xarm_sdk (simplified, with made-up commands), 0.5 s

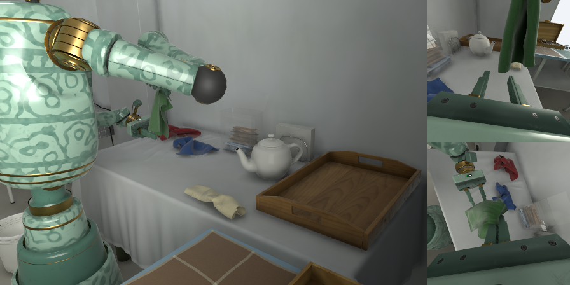R 410 -109 298, 48 40 -78, 87 -12 47, 2. L 422 -23 127, 10 -97 -20, -99 -8 -11, 40. Base. Camera -338 -1048 495, 68 66 -31, 68 -73 -5
right.set_servo_cartesian([409.5, -109.1, 298.1, 148.7, -24.3, 96.1])
right.set_gripper_position(17)
left.set_servo_cartesian([421.9, -23.0, 127.1, -150.8, -76.8, -113.8])
left.set_gripper_position(310)
base.move(0.0, 0.0, 0.0)

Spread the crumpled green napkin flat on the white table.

right.set_servo_cartesian([409.6, -109.1, 298.1, 148.6, -24.3, 96.1])
right.set_gripper_position(25)
left.set_servo_cartesian([422.0, -34.9, 126.2, -147.6, -80.9, -117.7])
left.set_gripper_position(282)
base.move(0.0, 0.1, 0.0)
